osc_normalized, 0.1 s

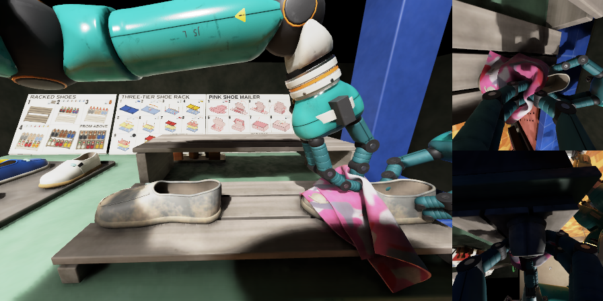R 422 -290 69, -1 75 -67, -100 -2 0, 47, tips 0 -32 145, 12 33 146, -12 32 146. L 420 -192 98, 3 -50 -87, 3 -87 50, 0, tips 0 7 146, 12 -5 147, -12 -4 148. Base. Head 0 15. Camera 189 -1 203, 97 0 -26, 0 -100 0

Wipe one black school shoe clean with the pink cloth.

[0.000, 0.000, 0.000, 0.000, 0.000, 0.000, 0.48, 0.000, 0.000, 0.000, 0.000, 0.000, 0.000, 0.000, 0.000, 0.000, -0.003, 0.106, -0.028, 0.000, 0.000, 0.000, 1.00, 0.000, 0.000, 0.000, 0.000, 0.000, 0.000, 0.000, 0.000, 0.000, 0.000, 0.000, 0.000, 0.000, 0.000]
